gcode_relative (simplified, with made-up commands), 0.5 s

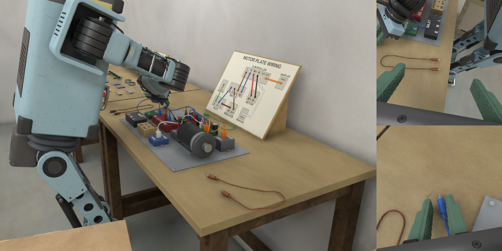R 447 219 29, 57 43 -70, 61 -79 1, 20. L 212 380 251, 0 -70 -71, -100 -1 1, 99. Base. Camera -190 -1262 518, 43 83 -35, 89 -46 0

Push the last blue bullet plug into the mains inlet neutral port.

T1 G91 G1 X-0.6 Y-1.6 Z-10.9 A2.7 B-3.0 C3.0 S20.4
